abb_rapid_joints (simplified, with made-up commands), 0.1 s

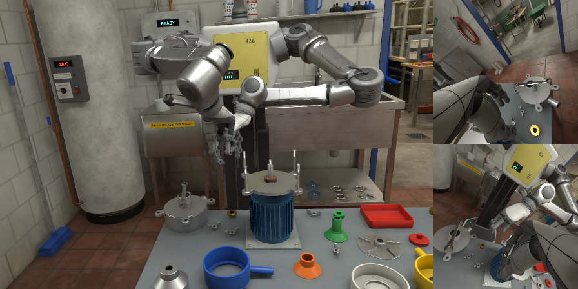R joints 85 26 -73 58 123 -102 -108, 654 -55 303, 0 -1 -100, -94 34 0, 1, tips 18 39 122, 19 64 123, 7 48 71, -11 45 62. L joints 60 38 -81 128 30 -69 63, 497 -42 223, 1 0 -100, -70 72 -1, 49, tips 13 -18 134, 25 -84 135, 7 -84 135, -11 -43 71. Torso joints 819. Base. Camera 1456 42 602, -94 -12 -32, -10 99 -7
T_ROB_R: MoveAbsJ [85.5,25.8,-72.6,58.2,123.2,-102.0,-108.1], v10, fine, tool0;
T_ROB_R: g_MoveTo 0.9;
T_ROB_R: Set_thumb [17.7,38.7,122.1];
T_ROB_R: Set_index [18.9,64.1,122.9];
T_ROB_R: Set_middle [7.2,47.5,70.5];
T_ROB_R: Set_ring [-10.9,45.2,62.3];
T_ROB_L: MoveAbsJ [60.3,37.5,-80.8,128.0,30.0,-68.9,62.5], v10, fine, tool0;
T_ROB_L: g_MoveTo 49.3;
T_ROB_L: Set_thumb [13.2,-18.1,134.1];
T_ROB_L: Set_index [25.5,-83.5,135.1];
T_ROB_L: Set_middle [7.0,-83.8,135.0];
T_ROB_L: Set_ring [-10.7,-43.3,71.1];
Set_torso [819.2];
Set_base [0.0,0.0,0.0];

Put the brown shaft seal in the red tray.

T_ROB_R: g_MoveTo 0.0;
T_ROB_R: Set_thumb [15.8,42.8,120.9];
T_ROB_R: Set_index [19.5,60.1,121.4];
T_ROB_R: Set_middle [7.2,47.5,70.6];
T_ROB_R: Set_ring [-10.9,45.2,62.4];
T_ROB_L: MoveAbsJ [65.7,44.3,-77.1,129.9,42.3,-63.6,54.0], v400, fine, tool0;
T_ROB_L: g_MoveTo 49.8;
T_ROB_L: Set_thumb [13.2,-18.4,134.1];
T_ROB_L: Set_index [25.5,-83.7,135.2];
T_ROB_L: Set_middle [7.0,-83.8,134.9];
T_ROB_L: Set_ring [-10.7,-43.3,71.6];
Set_base [0.0,-0.1,0.0];
